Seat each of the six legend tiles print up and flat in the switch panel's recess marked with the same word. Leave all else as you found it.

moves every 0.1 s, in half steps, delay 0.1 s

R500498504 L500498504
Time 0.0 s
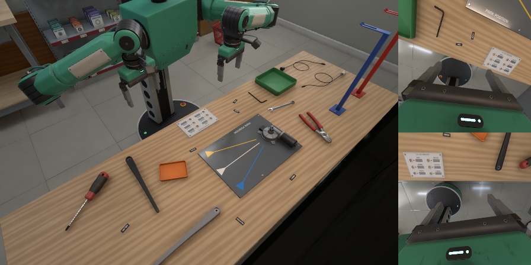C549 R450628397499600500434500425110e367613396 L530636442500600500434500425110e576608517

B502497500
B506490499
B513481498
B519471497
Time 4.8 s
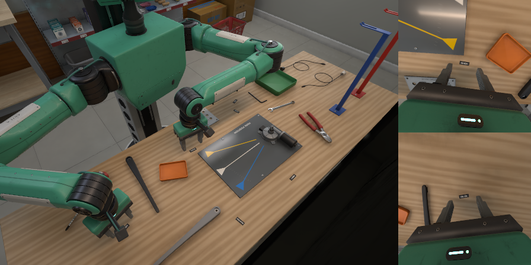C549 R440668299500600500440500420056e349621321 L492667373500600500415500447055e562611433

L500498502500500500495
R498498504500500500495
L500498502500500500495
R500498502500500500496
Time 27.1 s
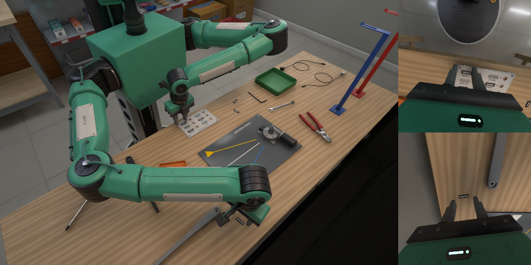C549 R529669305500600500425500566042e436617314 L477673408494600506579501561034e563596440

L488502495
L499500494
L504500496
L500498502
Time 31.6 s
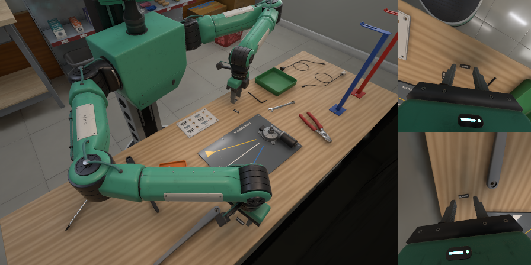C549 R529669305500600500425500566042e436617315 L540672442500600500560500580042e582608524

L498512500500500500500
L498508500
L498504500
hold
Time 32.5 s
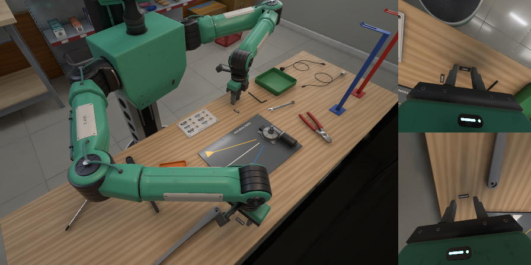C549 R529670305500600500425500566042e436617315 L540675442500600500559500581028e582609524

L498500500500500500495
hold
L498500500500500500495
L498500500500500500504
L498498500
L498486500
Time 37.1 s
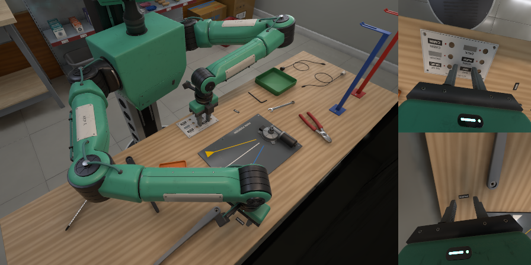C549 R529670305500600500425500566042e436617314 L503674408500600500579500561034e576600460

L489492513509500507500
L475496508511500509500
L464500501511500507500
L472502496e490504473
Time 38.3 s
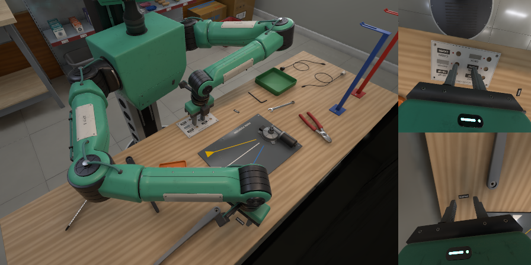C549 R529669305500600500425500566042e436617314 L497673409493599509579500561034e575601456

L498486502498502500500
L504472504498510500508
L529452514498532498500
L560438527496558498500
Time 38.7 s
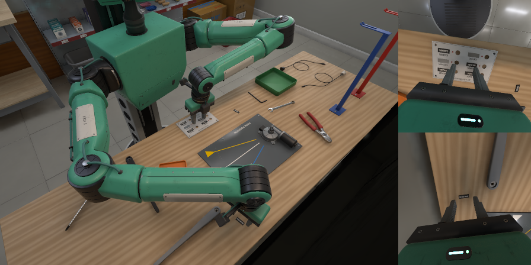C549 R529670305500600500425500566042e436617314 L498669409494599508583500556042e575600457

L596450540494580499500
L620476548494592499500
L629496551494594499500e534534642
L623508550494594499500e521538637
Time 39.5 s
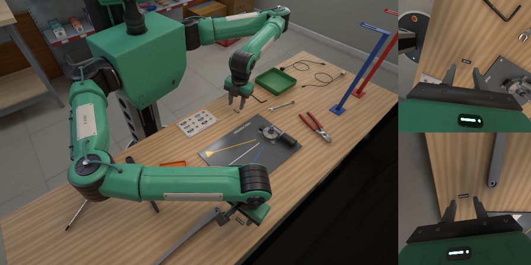C549 R529669305500600500425500566042e436617314 L539667425500600500580500440042e585609504

L500510500500514500500
hold
hold
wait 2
L496498500
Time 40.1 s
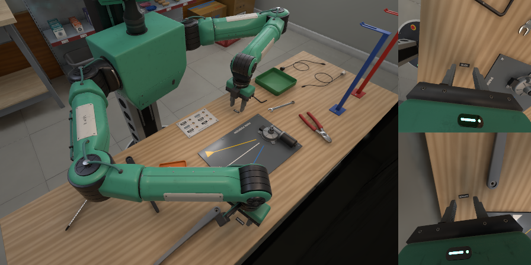C549 R529669305500600500425500566042e436617314 L540669425500600500574500433042e585611506

L496498498
hold
hold
hold
R496504498500502500500 L498504502500498500500
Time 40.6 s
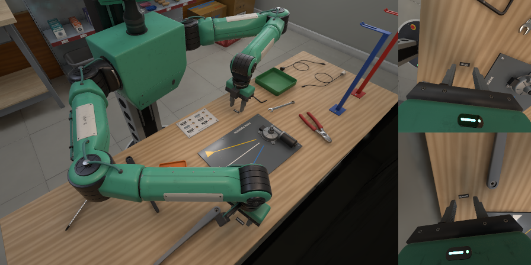C549 R529669305500600500425500566042e436617314 L540669425500600500574500433042e585611505

R496510496500504500500 L500510502500496500500
R496518496 L500516500500496500500
R498520498500502500496 L500520500500496500496
R498516498 L498518502
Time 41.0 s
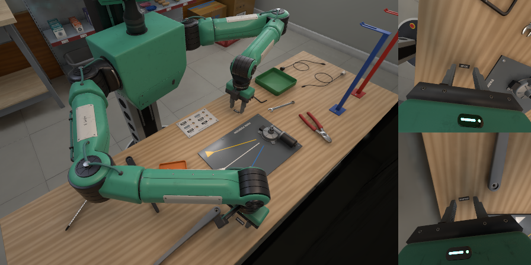C549 R528673304499600500426500568039e436618314 L540672425500600500576500435042e585612506

R498510500 L498512502
R498506500 L498506500
R498504500 L498504500
R498502500
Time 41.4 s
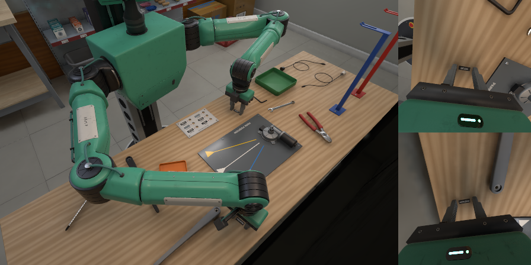C549 R528675304500600500427500568038e436619314 L540675425500600500576500435038e586614505

hold
hold
R498500502500500498495 L498500502500500500495
hold
R498500500500500500495 L498500500500500500495
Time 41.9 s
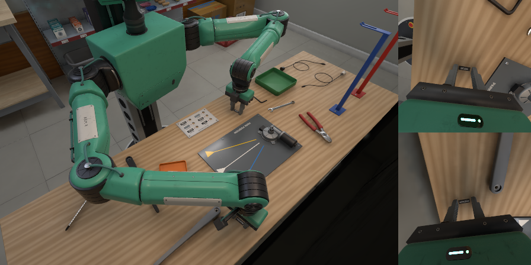C549 R528675304500600500427500568033e436619314 L540675425500600500576500435033e586614505

R498500500500500500500
R500500500500500500495 L498500500500500500495
hold
R498500502500500498495 L498500500500500500495
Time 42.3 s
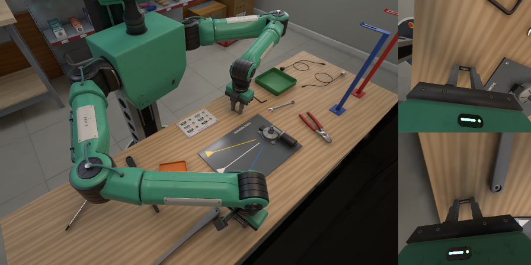C549 R528675304499600500427499568027e436620314 L540675425500600500576500435027e586614505

L498500502500500500504
R496500500500500500504
L498498502
L498490500500502500500
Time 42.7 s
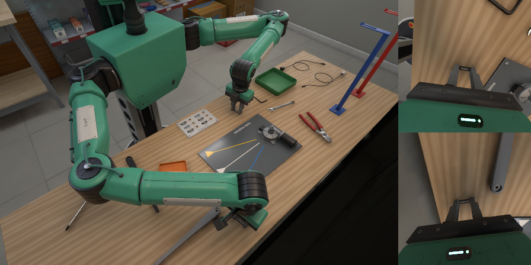C549 R529675304500600500427500568027e435620314 L540675425500600500576500435027e586614505

L496476500500510500500
L482450498500532498500
L461432495500558498500
L427442490500580500500e497466442
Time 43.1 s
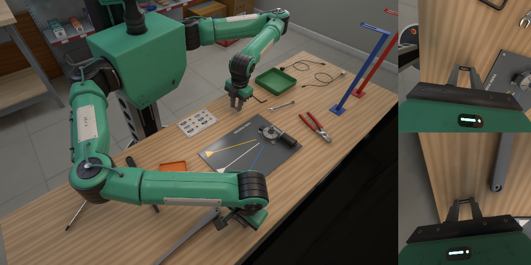C549 R528675304500600500427500568027e435620314 L537667425500600500564499423027e586611505

L399464486500594500500e495474412
R498500500 L384484484500600500500e491486390
L382496484502602500500e486490381
L384508486502600502500
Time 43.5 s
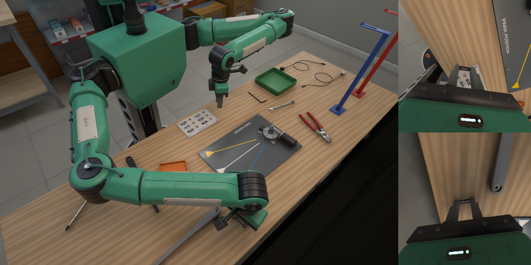C549 R528675304500600500427500568027e435620314 L516661422501600500499500400027e584605487

L393522487500598502500
L423540490500592502500
L455552494500580500500e488540447
L482540500500554500500
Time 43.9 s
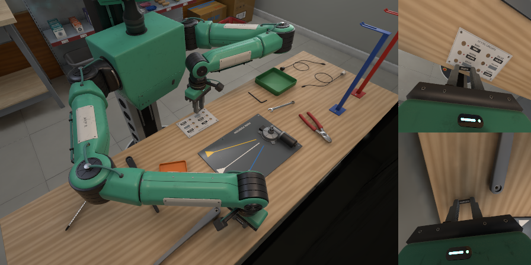C549 R528675304500600500427500568027e436620314 L497667419500600500434500425027e579608462

L494522502498528500500
L498508502498510500500
L500500502500502500500
L500498500
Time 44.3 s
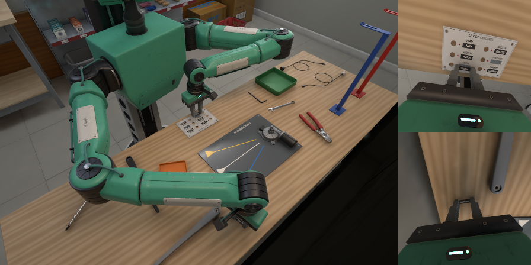C549 R528675304500600500427500568027e435620314 L495672419500600499420500440027e578613459

hold
hold
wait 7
L500506500
L500510498500498502500
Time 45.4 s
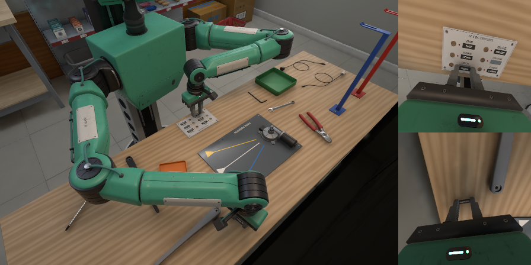C549 R528675304500600500427500568027e435620314 L495672419500600500420500440027e578612459

L500508498
L498504500500498500510
L498502502500500500507
hold
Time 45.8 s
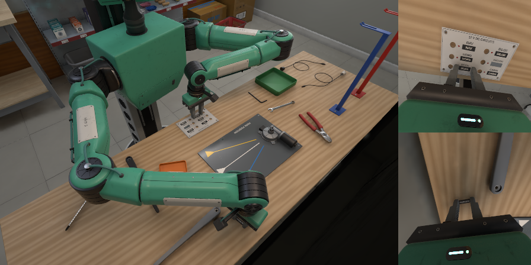C549 R528675304500600500427500568027e435620314 L496674418500600500421500438037e578614459

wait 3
L500498504
L504498506500502498500
L504498506
L502498504
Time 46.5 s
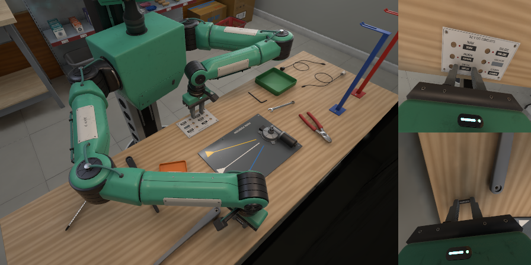C549 R528675304500600500427500568027e435620314 L496674419500600500421500439034e578614460

L500498500
L498498498
L501494494494500497500
L509492489489500493500
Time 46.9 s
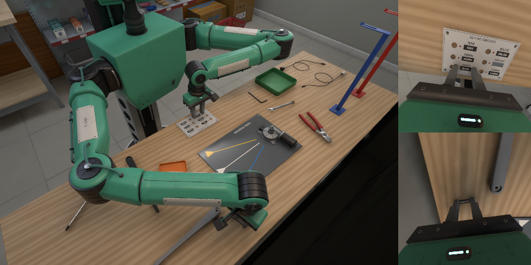C549 R528675304500600500427500568027e435620314 L496673419500600500420500440034e578614460

L524496494489500491500
L534500499489500493500
L527502506
L511502509498500498500
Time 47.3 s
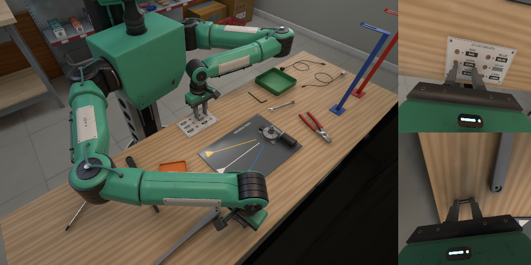C549 R528675304500600500427500568027e435620314 L501673417505600492420500440034e580612464

L499500508
L495500508
L498498502
L502498496
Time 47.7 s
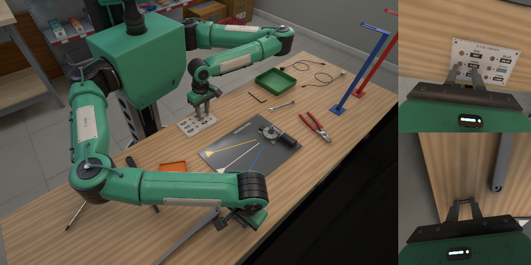C549 R528675304500600500427500568027e435620314 L502673419506599491420500440034e580613466

hold
hold
hold
R498488502 L500488502
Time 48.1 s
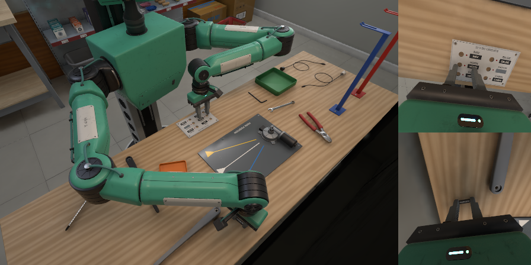C549 R528675304500600500427500568027e435620314 L503673418506599491420500440034e580613466

R497472508500506500500 L502472502500500500508
R485448533500520500500e488470497 L514440505502500500500
R471434565500534500500 L535416509502500502500
R456446598500548500500 L574426518502500504500e519470603
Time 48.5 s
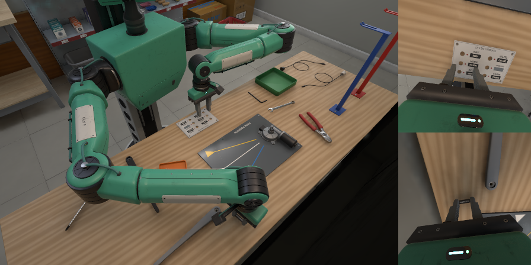C549 R527670307500600500432500573027e434616314 L504667418506600492420500440042e581609468

R446466621500556502500 L610450525504500504500
R443482631502560502500 L629472529506500503500
R441490631504560502500 L631486529506500503500
R439494630502560502500 L631492527506500501500
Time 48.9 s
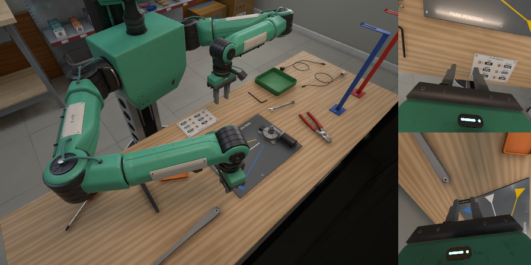C549 R517661330500600499465501594027e426612311 L525655423503600495420499440042e585606494

R439496632502560502500 L627496528504500502500e494518597
R439498632502560500500 L610498525504500502500e492512573
R439500632502562500500e519484506 L590500521504498502500e492510549
R439504632502560502500e531482509 L555500511504500500500
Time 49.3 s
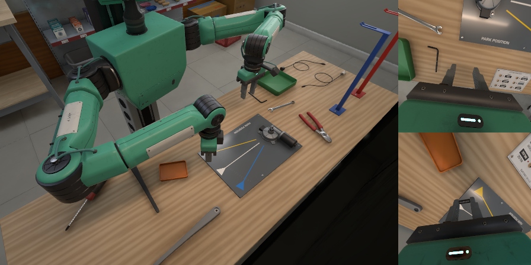C549 R504661358501600499509501600027e424610311 L552653429500600498420499440042e584610515

R437506632504560502500e546482518 L527500506
R439512630502560502500 L508500501
R442520623502560502500
R456536596502556502500
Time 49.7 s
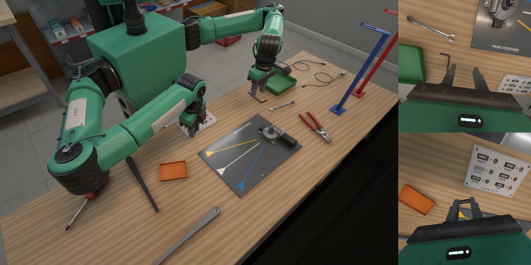C549 R492662386500600499552501585027e433605315 L560654430500600500420500440042e583611519

R467548565502550502500
R483540534502534500500
R493522513502516500500
R496508502502506500500
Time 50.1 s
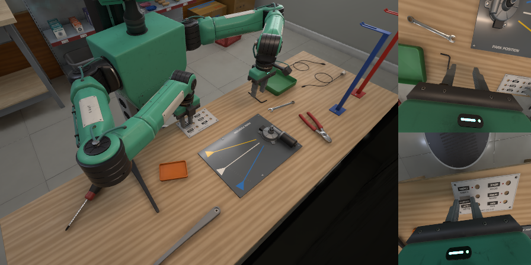C549 R486671401500600499578500562027e444607319 L560654430500600500420500440042e584611519

hold
hold
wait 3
L496498498
R498500498
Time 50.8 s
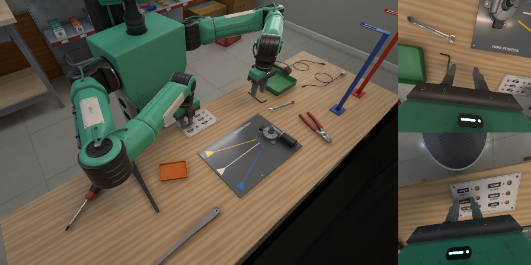C549 R485672401500600500580500560027e444608319 L560654430500600500420500440042e584611519

hold
hold
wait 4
R496502502498502500500
R496508502496504500500
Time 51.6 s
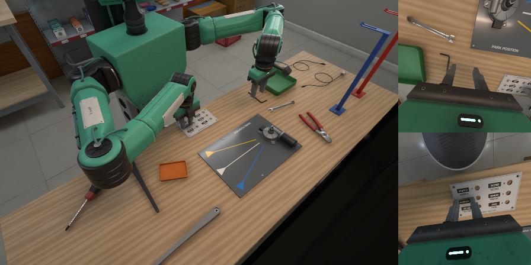C549 R485672401500600500580500560027e444608319 L560654430500600500420500440042e584611519

R496508502
R496504500500500500510
R498500500500500500507
hold
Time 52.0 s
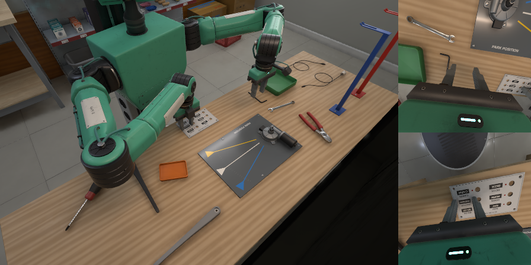C549 R485674401500600499581501559036e445609319 L560654430500600500420500440042e584611519

hold
hold
R496498500
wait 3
R500498502500498500500
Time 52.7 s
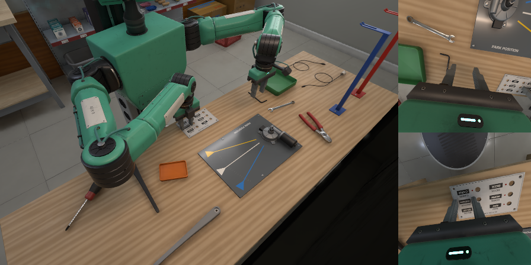C549 R485674401500600498581501559034e445609319 L560654430500600500420500440042e584611519

R502498504
R502498504
R502498502
R498498500
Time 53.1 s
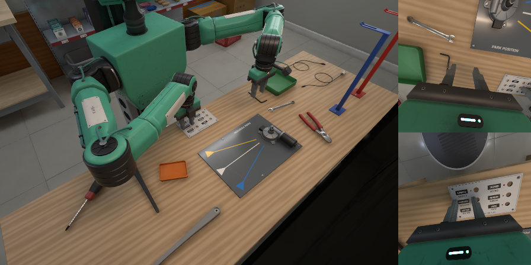C549 R486674402499600498580501559034e446608320 L560654430500600500420500440042e584611519

R492498499
R488496505504498502500
R491492513510500505500
R498496526511500509500
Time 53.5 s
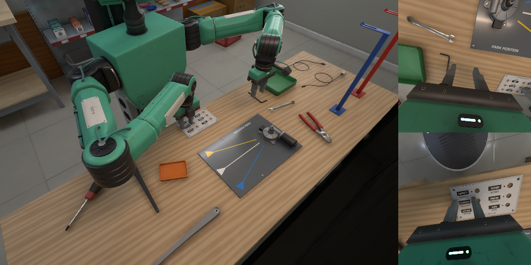C549 R485673403498600501580501560034e445609320 L560654430500600500420500440042e584611519

R507500534511500509500
R510502525
R507502509
R504502498
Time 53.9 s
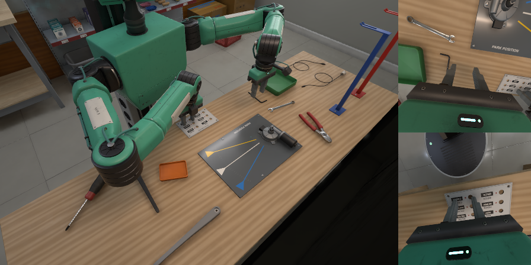C549 R487673408493600507580501560034e449611321 L560654430500600500420500440042e584611519

R503500494
R500498498
R494498504
R493498507
